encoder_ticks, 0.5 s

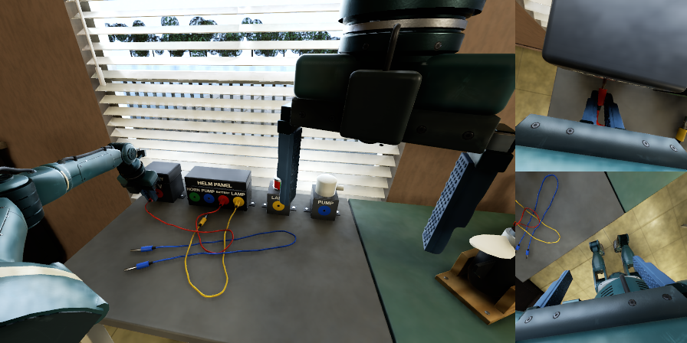R joints 133 7 -84 92 134 -98 91, 283 49 370, 0 0 -100, 0 -100 0, 110. L joints 74 75 -82 51 93 -63 -4, 476 685 48, 31 11 -94, 34 -94 0, 13. Torso joints 334. Base. Camera 108 45 490, 77 44 -47, 50 -87 0
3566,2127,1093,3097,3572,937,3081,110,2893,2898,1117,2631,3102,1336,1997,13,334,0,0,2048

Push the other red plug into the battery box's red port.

3564,2126,1092,3096,3571,938,3080,110,2906,2861,1109,2571,3112,1344,1972,0,335,0,0,2048
